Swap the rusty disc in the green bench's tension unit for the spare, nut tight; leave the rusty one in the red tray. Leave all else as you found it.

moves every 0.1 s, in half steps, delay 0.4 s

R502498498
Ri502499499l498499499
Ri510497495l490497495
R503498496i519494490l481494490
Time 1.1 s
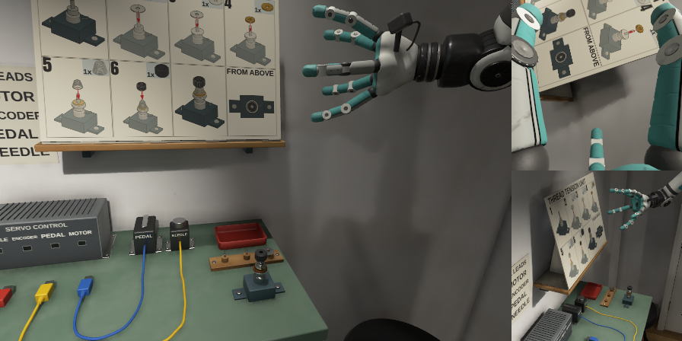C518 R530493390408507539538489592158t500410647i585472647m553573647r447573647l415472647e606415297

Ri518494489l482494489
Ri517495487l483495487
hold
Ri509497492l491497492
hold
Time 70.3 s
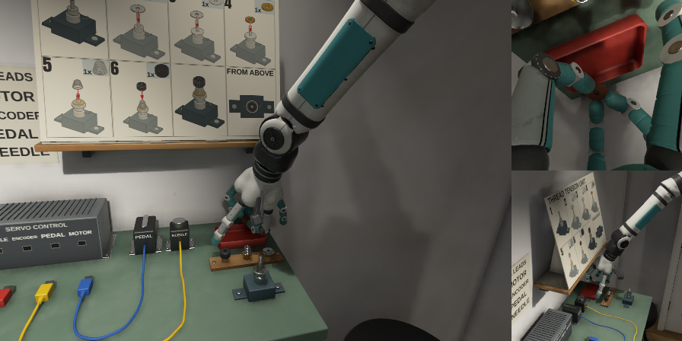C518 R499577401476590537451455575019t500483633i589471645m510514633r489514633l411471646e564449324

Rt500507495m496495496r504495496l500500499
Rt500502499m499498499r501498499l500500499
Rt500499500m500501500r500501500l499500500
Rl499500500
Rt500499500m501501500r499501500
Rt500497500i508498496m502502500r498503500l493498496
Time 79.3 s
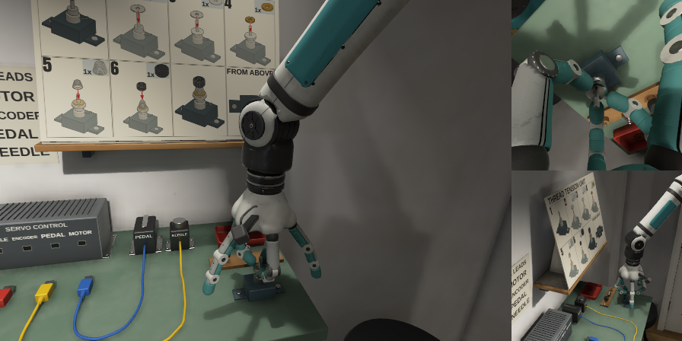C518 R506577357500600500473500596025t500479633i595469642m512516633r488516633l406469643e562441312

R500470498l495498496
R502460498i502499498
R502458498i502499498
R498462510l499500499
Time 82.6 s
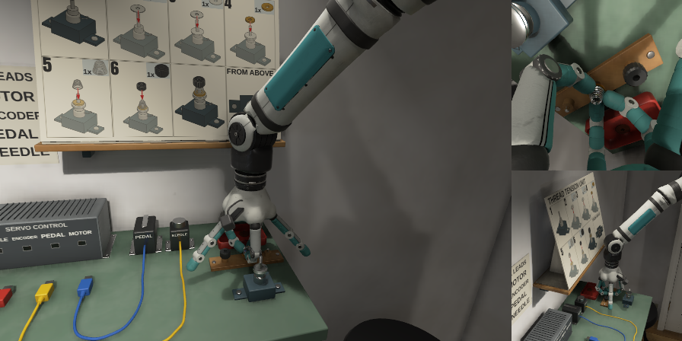C518 R500585379500600500473500596015t500484633i612464629m509512633r491512633l388463630e557457324

R500476498i497501502m497496497l503501503
R503466494t500506496r503495497l503501502
R504450489i503499498m497495496r503495496l504501503
R509438471t500507495i503499498m496495496r504494496
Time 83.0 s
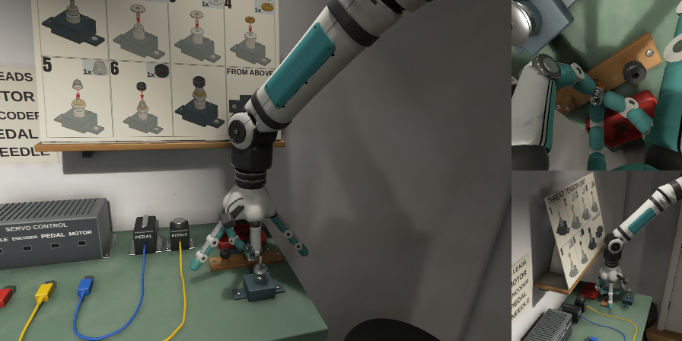C518 R500583379500600500473500596015t500484632i606465635m509512632r491512632l392465634e558456324

R515432448i502499499m496494495r504494495l505502503
R521444428t500508494
R525464417i498500501m496493495r505493495l504501502
R521490426t500509494i497501502l506502503
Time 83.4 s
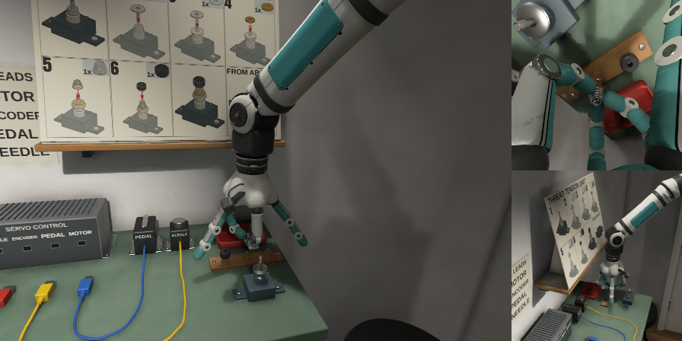C518 R501575377500600500473500596015t500484632i601467639m509512632r491512633l397467638e560451322

R515510446i496501503l507502504
R509520469t500509493i496502503l507502504
R504520489i498501501r504493494
R502512498i501500500
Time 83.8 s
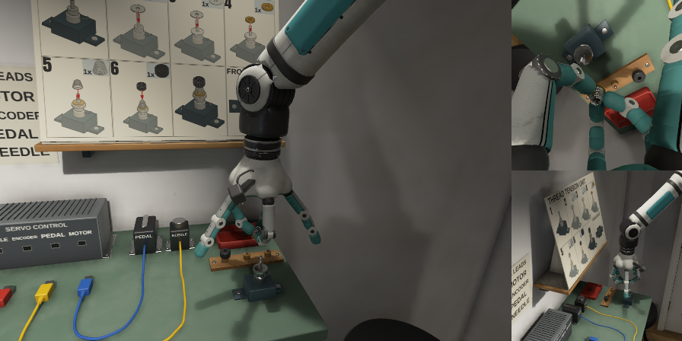C518 R505565362500600500473499596015t500484633i601467639m509512632r491512633l402468641e565438312

Ri499500500
R502498498500502500500i498501501
hold
Ri496501502
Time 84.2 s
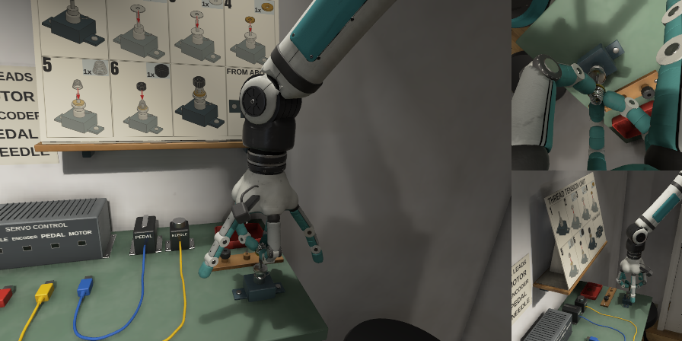C518 R506569357500600500473500596015t500484633i597469642m509512633r491512633l410471645e565436310

hold
R502498500
R502500500i497501501
R500504500
R500506498i497501501
R502506498
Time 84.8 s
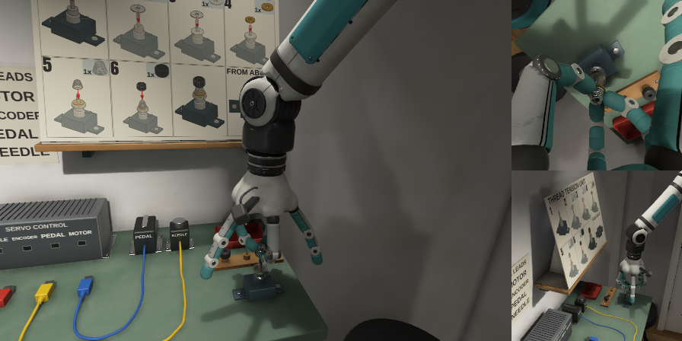C518 R506570357500600500474500597015t500484633i594470643m509512633r491512633l410471645e564437310

R502506498
R502508498
R502508498
R502508498
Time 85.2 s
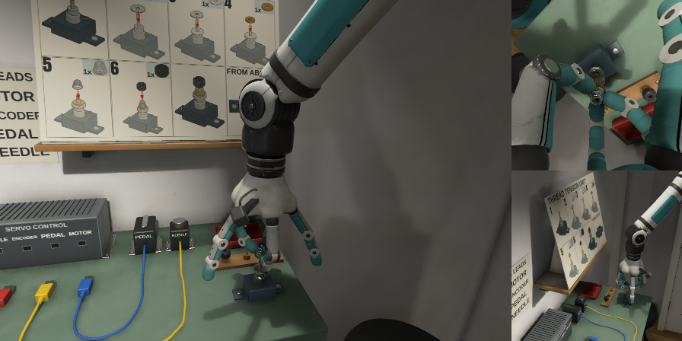C518 R506571357500600500474500597015t500484633i590471644m509512633r491512633l410471645e564438310

R502508498
R500508498
R500508498
R502508498
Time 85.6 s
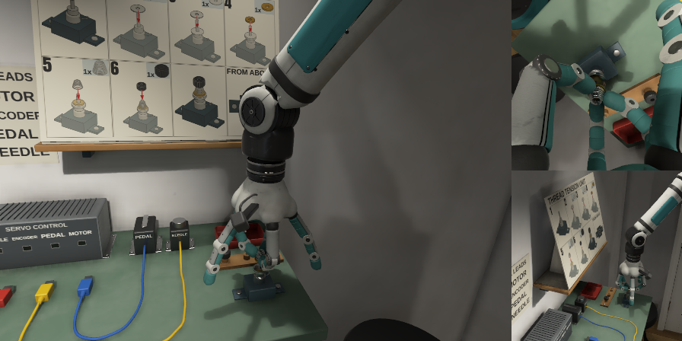C518 R506573357500600500474500597015t500484633i590471645m509512633r491512633l410471645e563439311

R502508498
hold
hold
hold
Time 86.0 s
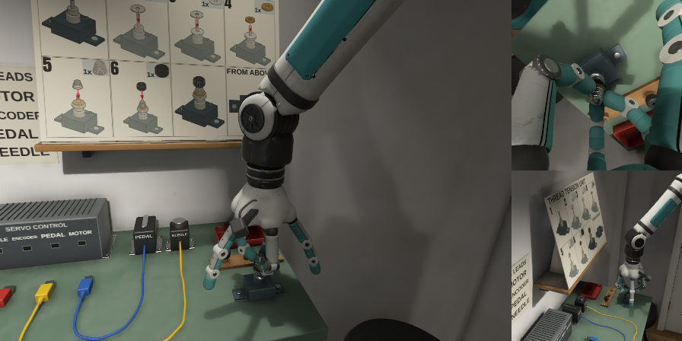C518 R506575357500600500474500597015t500484633i590471645m509512633r491512633l410471645e562440312

Rt500506495m497496497r503495496
Rt500501499m499499499r501499499
Rt500499500m500501500r500501500
Rm501501500r499501500
Rt500498500
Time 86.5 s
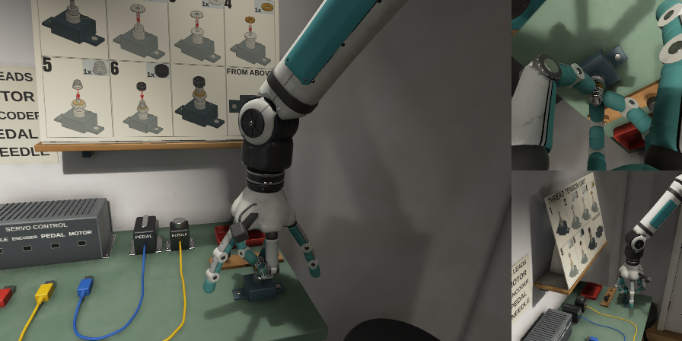C518 R506576357500600500474500597015t500484633i590471645m509512633r491512633l410471645e562440312

Rt500496500i510497495m503503500r497504500l490497495
Rt500493500i513496492m504506500r496506500l487496492
Rt500495500i513496492r496505500l484495489
Ri512496491l487496490
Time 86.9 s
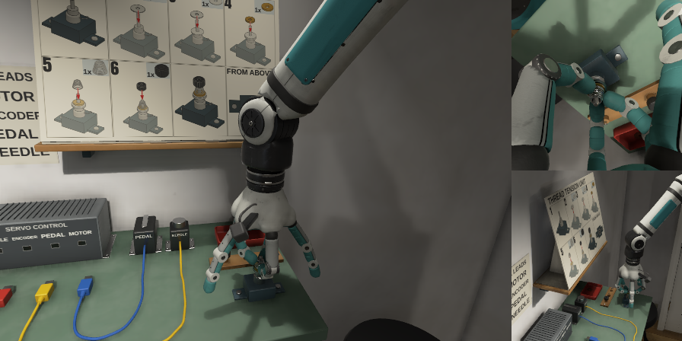C518 R506576357500600500474500597016t500483633i590471645m509513633r491513633l410471645e562440312

Ri509497493l490497492
R502494498i507498494l494498495
R502480498i505498496
R502468498i503499498l498499498
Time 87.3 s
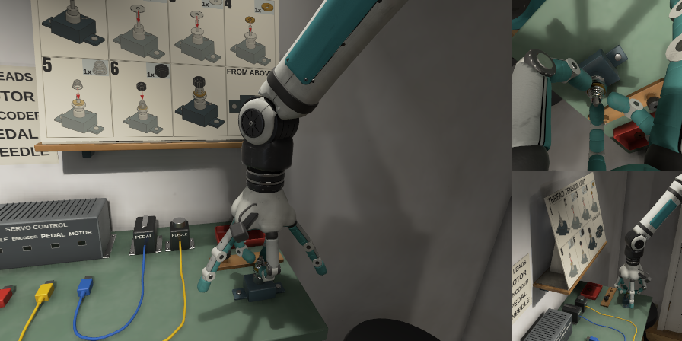C518 R506576357500600500474500596028t500477633i601467638m513517633r487518633l398467638e562440312

R500462498i502499499
R497462504
R485466516
R472472532
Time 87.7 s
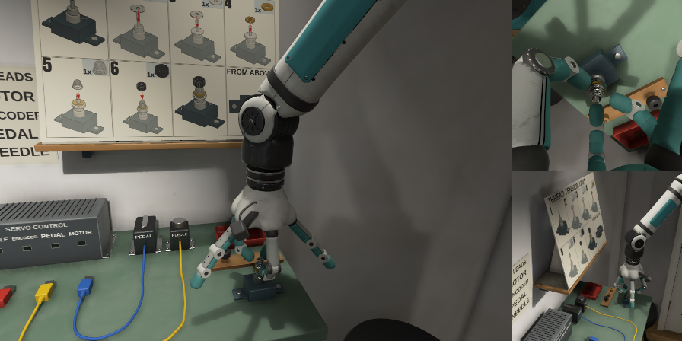C518 R506575357500600500474500596030t500476633i611464631m513519633r486519633l388464630e562440312

R457490547i501500499
R449506558
R447524558
R455536551i502499498
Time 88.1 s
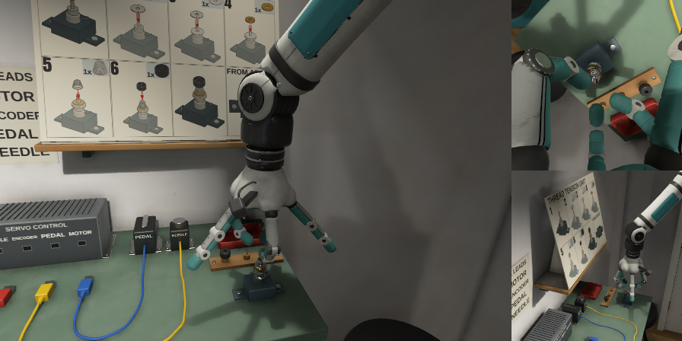C518 R505567359500600500474500596030t500476633i612463630m513519633r486519633l387463629e564437310

R470544533
R485546518
R495542505i501500499
R500536500
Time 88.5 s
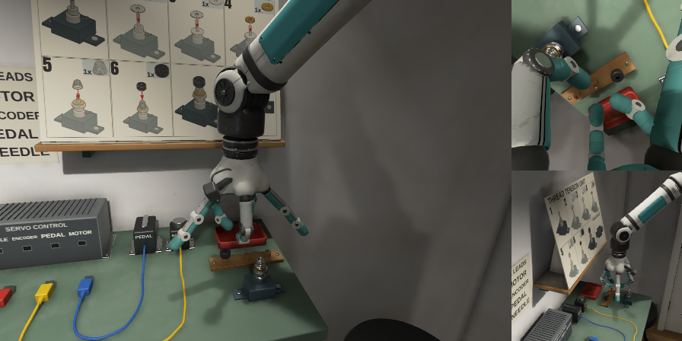C518 R496567369500600500474501597030t500476633i611464631m513519633r486519633l387463629e558447316

R500534498
R502530498
R502516498
hold
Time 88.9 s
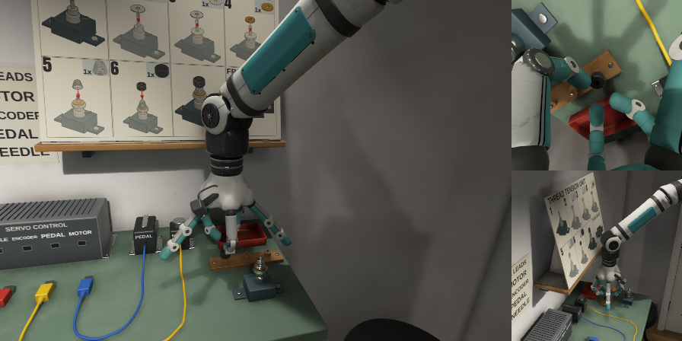C518 R489578376500600499474501597030t500476633i613463629m513519633r486519633l387463629e554458321

hold
Rt500501500m500499500r501499500
Rt500504500m497496500r503496500
Rt500505500
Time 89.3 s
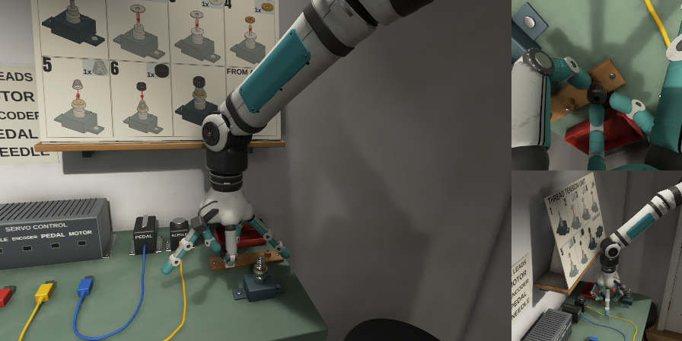C518 R489584376500600500474500597030t500476633i611464631m513519633r486519633l387463629e552461322

Rt500505500m497496500r503496500
Rt500505500m497496500r503495500
Rt500505500m497496500r503495500
Rt500501499m499499499r501499499
Rt500503497i501500499m498497497r502497497l502501502
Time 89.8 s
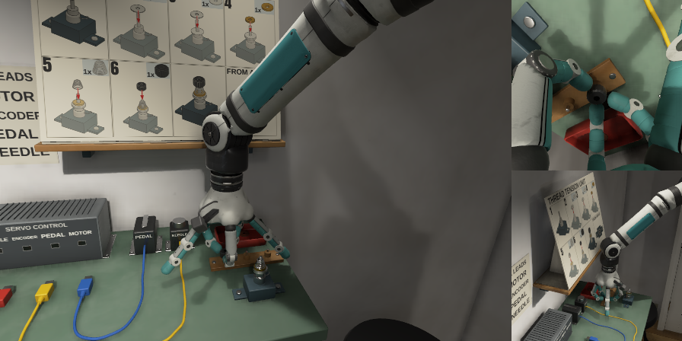C518 R489584376500600500474500597024t500480633i611464631m512516633r488516633l387463629e553461322

Rt500506494i498501502m496495494r504495494l506502505
Rt500508494i494502505m495494494r505494494
Ri493502506l506502505
R501492496i493502505m496494496l506502505
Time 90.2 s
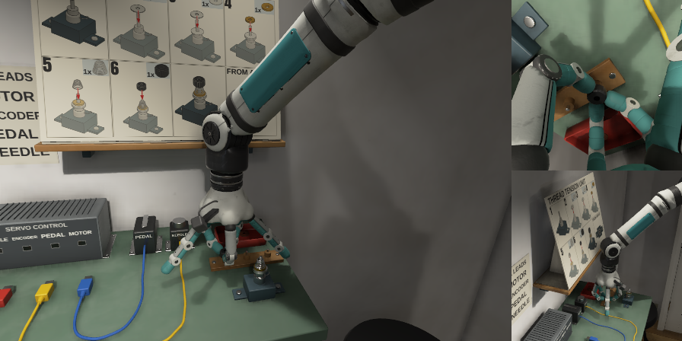C518 R489584376500600500474500597017t500483634i611464631m510514634r490513634l387463629e553461322

R501484496i494502504l506502505
R502480498i495501503l506502504
R502478498i494502504r504495496l506502504
R503470496i493502504l506502504
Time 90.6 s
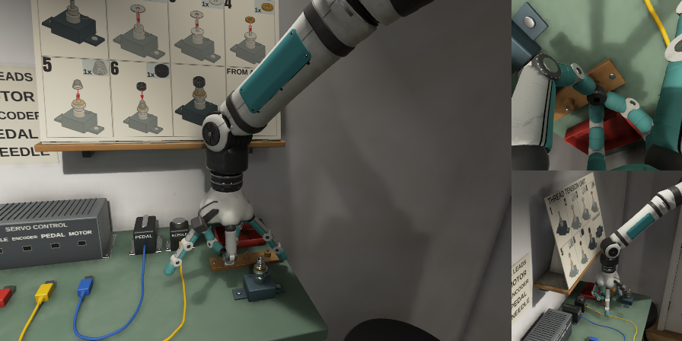C518 R489584376500600500474500597016t500484632i606466635m509513632r491512632l393465634e553461322

R505460493l507502504
R515448484
R525438472500498500500i496501502l504501502
R536438457500480500500i496501502l504501502
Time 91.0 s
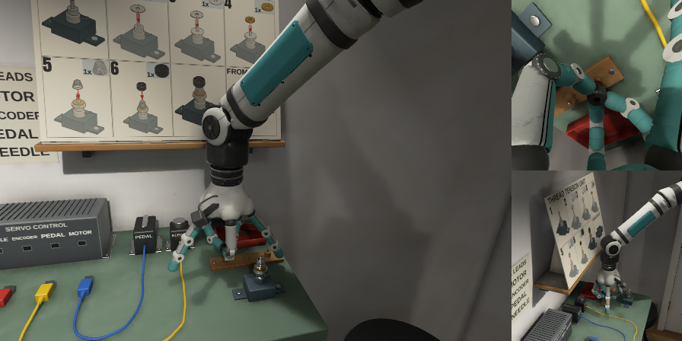C518 R489581376500600500474500597016t500484632i599468640m509513632r491512632l400468640e553459322

R546448445500454500500
R550466444500426500500
R548482445500406500500
R540496456498398498500
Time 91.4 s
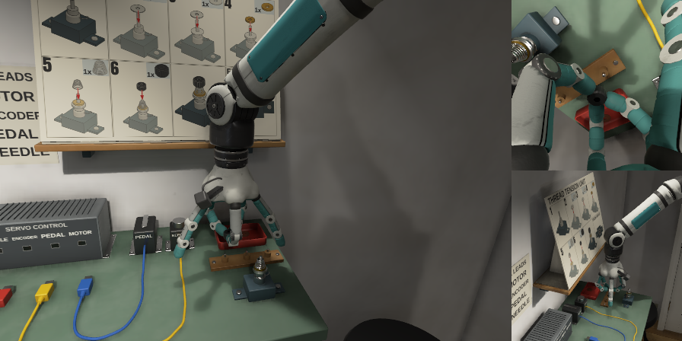C518 R492571373500600500473500596016t500484632i593470643m509513632r491512632l407470643e557450318

R530508469498394498500
R518514479500394500500
R510510490500396500500
R505504497500396500500
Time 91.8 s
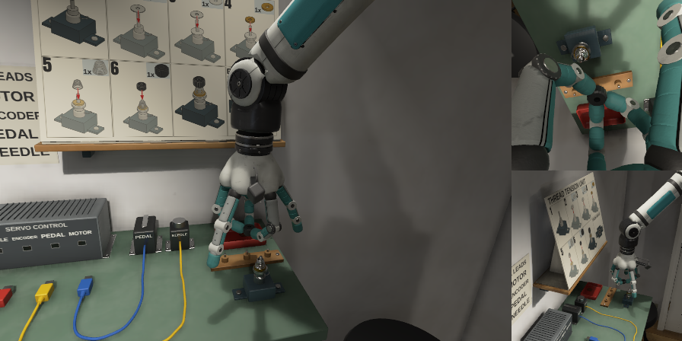C518 R502563361499600500430499572016t500484632i590470645m509513632r491512632l410470645e565437310

R502504498500396500500
R502504498500396500500
R502504498500396500500
R500504498500398500500
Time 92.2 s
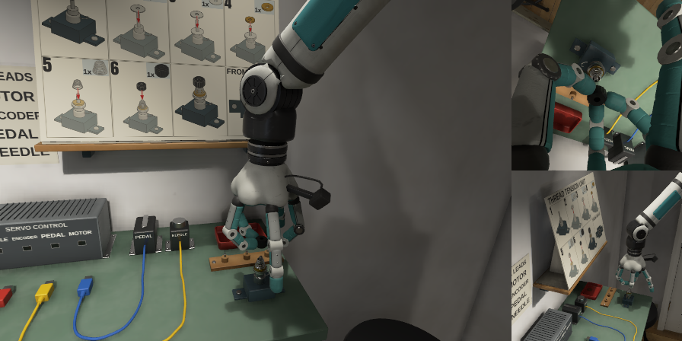C518 R506566357500600500400500501016t500484632i590470645m509513632r491512632l410470645e566435309

R500504498500398500500
R502504498500396500500
R502504498500396502500
R502504498500396502500
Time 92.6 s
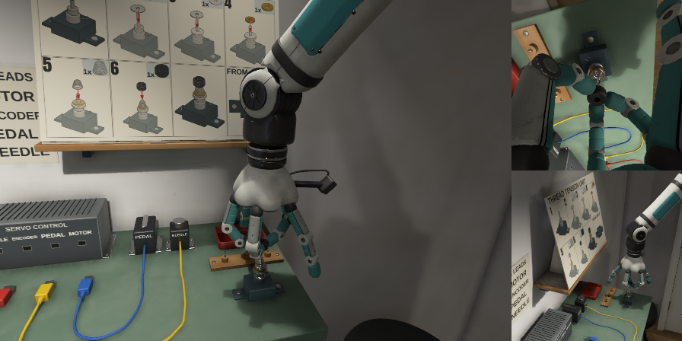C518 R506567357500600500428500431016t500484632i590470645m509513632r491512632l410470645e565436309

R502504498500396500500
R502504498500398500500
R500502498500428500500
R502500498500468502500
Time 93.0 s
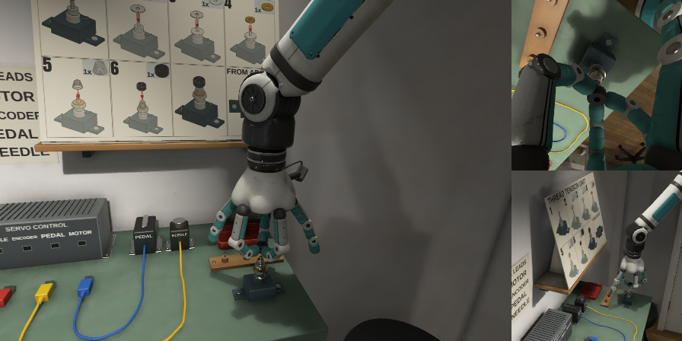C518 R506568357500600500496500400016t500484632i590470645m509513632r491512632l410470645e565436310

R502498498
hold
hold
hold
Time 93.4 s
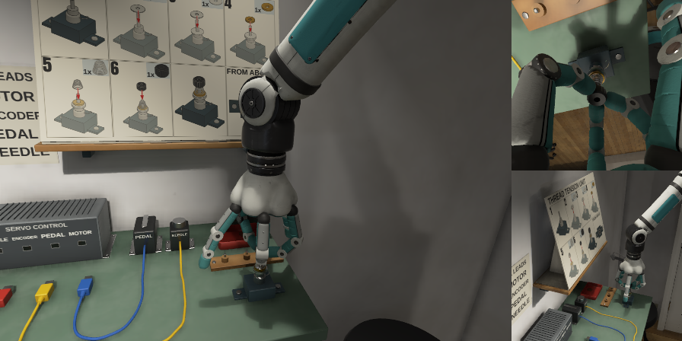C518 R506569357501600500557499418016t500484632i590470645m509513632r491512632l410470645e564437310

R500500498
R502502498
R502504498
R502506498
R500504498
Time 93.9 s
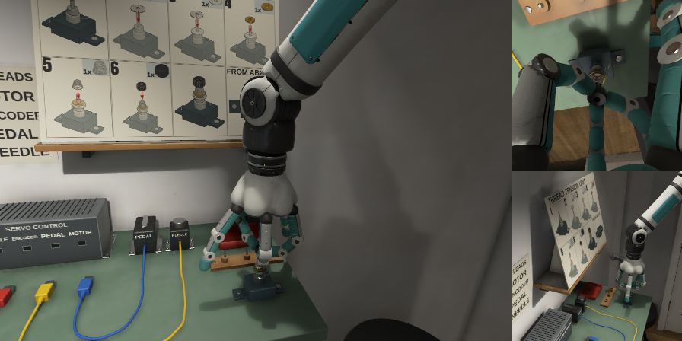C518 R506570357500600499563500422016t500484632i590470645m509513632r491512632l410470645e564437310

R502502498i499501500m497493495l501501500
hold
hold
R502498498500522500500
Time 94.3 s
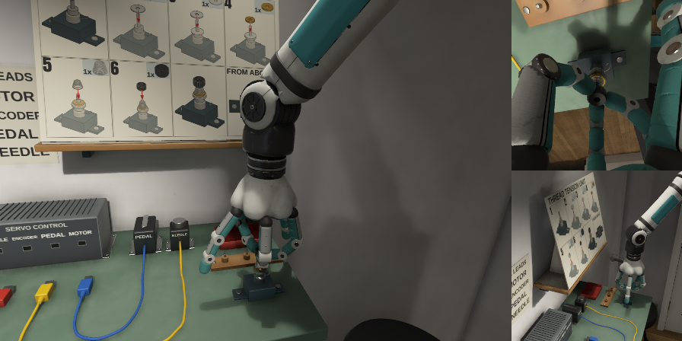C518 R506571357500600499563500422016t500484632i590470645m509513632r491512632l410470645e564438310

R502498498500550498500
R502498498500576498500
R502500498500594500500
R502500498500604500500
R502498498500606500500
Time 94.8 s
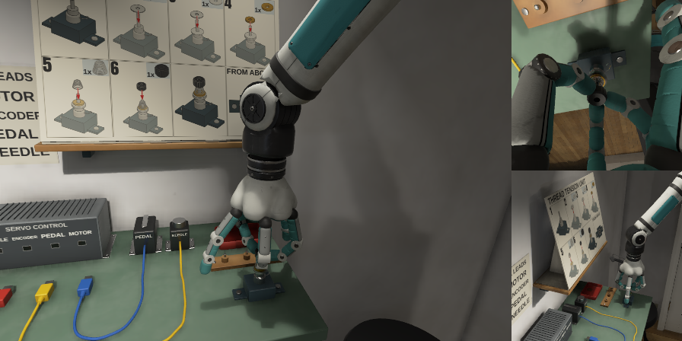C518 R506571357500600500558500418016t500484632i589471645m510513632r491513632l411471645e564438311

R502500498500606500500
R502500498500606500500
R502500498500606498500
R502500498500606498500
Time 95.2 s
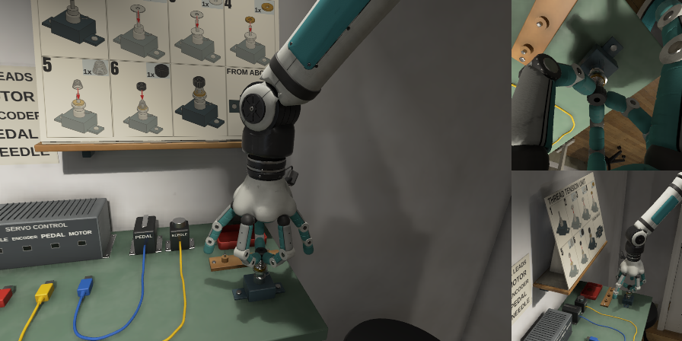C518 R506571357500600500506500400016t500484632i589471645m510513632r491513632l411471645e564438311

R502500498500606500500
R502500498500606500500
R502500498500606500500
R503498496500606500500
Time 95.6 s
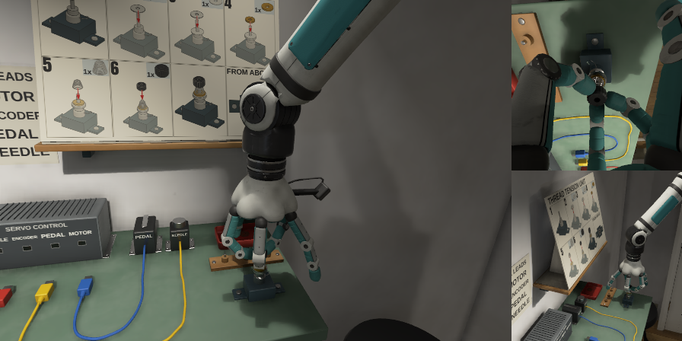C518 R506571357500600500433500426016t500484632i589471645m510513632r491513632l411471645e564438311

R503498496500608500500
R502500498500608500500
R502500498500606500500
R502498498500606500500
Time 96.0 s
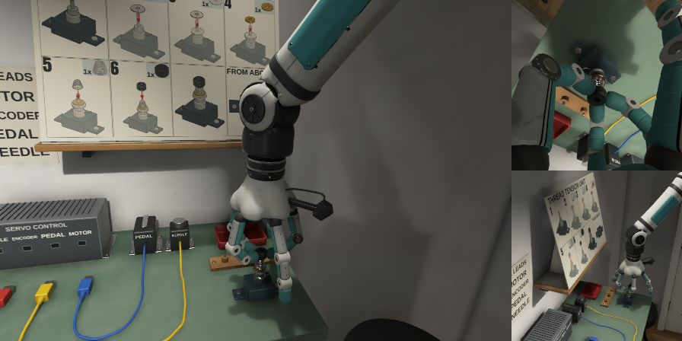C518 R506571357500600500400500505016t500484632i589471645m510513632r491513632l411471645e564438311

R500498498500606500500m495494496
R500500498502606500500
R500500498502606500500
R500498498500606500500
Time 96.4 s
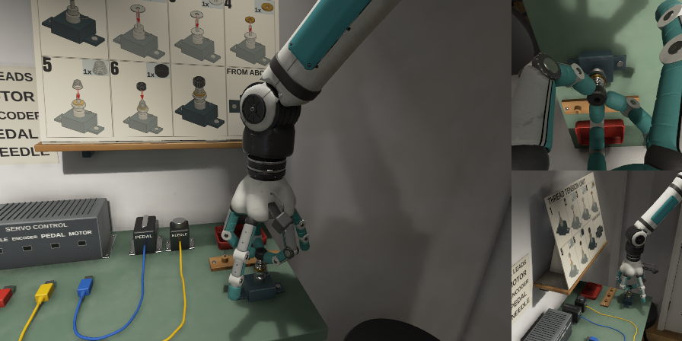C518 R506571357500600500434500575016t500484632i589471645m510513632r491513632l411471645e564438311

R500500498500606500500
R502500498500606500500
R502498498500606500500
R500500498500606500500
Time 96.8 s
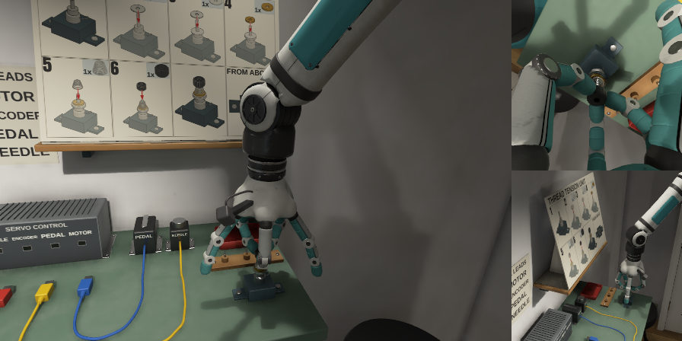C518 R506571357500600500507500600016t500484632i589471645m510513632r491513632l411471645e564438310

R500500498500606500500
R502498498500606500500
R502500498500606500500
R502500498500606498500
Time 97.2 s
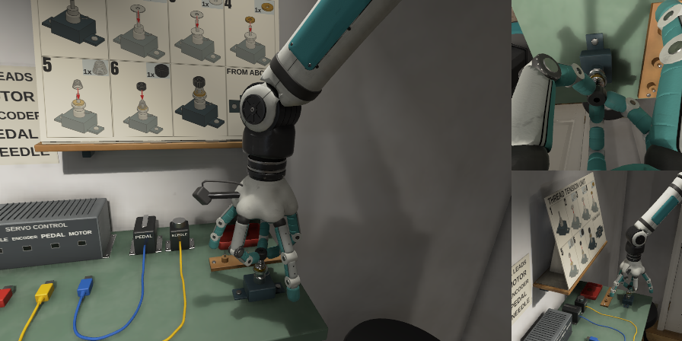C518 R506571357500600500576500566016t500484632i589471645m510513632r491513632l411471645e564438311

R502498498500586498500
R502500498500544500500
hold
hold
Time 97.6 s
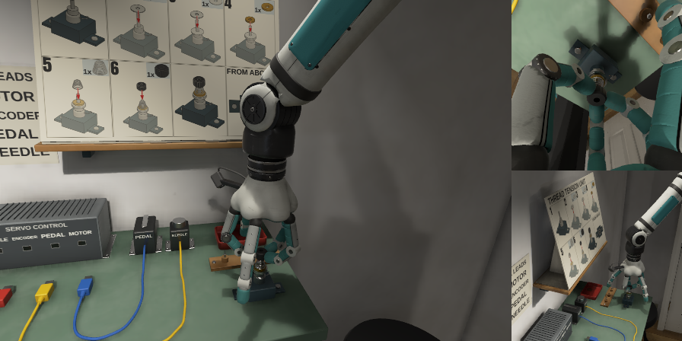C518 R506572357500600500600500492016t500484632i589471645m509513632r491513632l411471645e564438311

Rt500506496m497495496r503495497
Rt500502499m499498499r501498499
R502498498500498500500t500499500m500500501r500501500
R502498498500494500500m500501500
